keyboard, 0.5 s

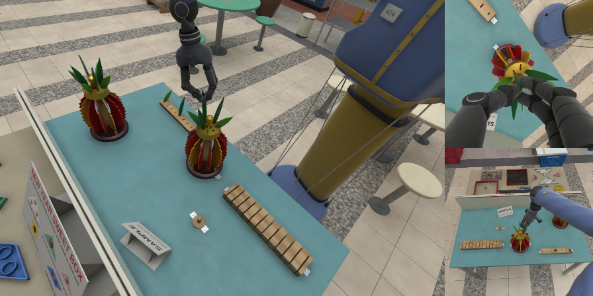R -9 460 621, 25 96 -12, 96 -26 -5, 0, tips 0 -7 176, 15 9 177, -15 6 176. Base. Camera 813, 10 76 65, 99 -13 0

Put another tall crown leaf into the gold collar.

> f6 s1
